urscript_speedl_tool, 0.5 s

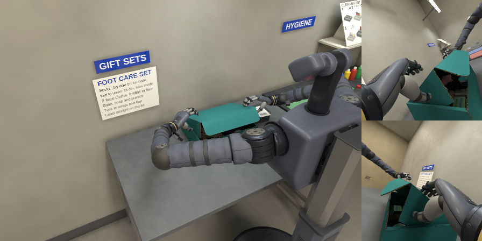R 377 833 1256, -75 54 -37, -62 -77 13, 60, tips 15 9 124, 21 85 125, 4 84 125, -12 84 122, -27 87 109. L 42 807 1117, 58 61 54, -35 78 -52, 72, tips 15 -3 124, 21 -90 126, 4 -90 125, -13 -91 122, -28 -93 108. Base. Camera 1809, -2 58 81, 100 3 0

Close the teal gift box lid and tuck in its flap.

speedl(in_tool([0.000, 0.000, 0.000, 0.00, 0.00, 0.00]), a=5) # right
rq_move(100) # right
set_thumb([0.000, 0.000, 0.000]) # right
set_index([0.000, 0.000, 0.000]) # right
set_middle([0.000, 0.000, 0.000]) # right
set_ring([0.000, 0.000, 0.000]) # right
set_little([0.000, 0.000, 0.000]) # right
speedl(in_tool([0.017, -0.030, -0.034, -0.25, -0.37, -0.01]), a=5) # left
rq_move(46) # left
set_thumb([0.000, 0.003, 0.000]) # left
set_index([0.000, -0.003, 0.000]) # left
set_middle([0.000, -0.003, 0.000]) # left
set_ring([0.000, -0.004, 0.000]) # left
set_little([0.000, -0.003, -0.002]) # left
set_base([0.000, 0.000, 0.000])
